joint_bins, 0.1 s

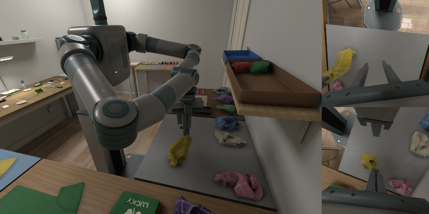R joints 66 42 -76 117 -107 96 -33, 522 -190 941, 0 0 -100, 97 26 0, 3. L joints 78 15 -100 113 -107 81 -65, 461 -28 906, 1 -4 -100, -25 97 -5, 53. Torso joints 793. Camera 591 -769 1377, -27 85 -46, 96 28 -5

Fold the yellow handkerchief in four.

127 126 127 122 126 126 125 12 128 126 127 126 129 129 129 106 128
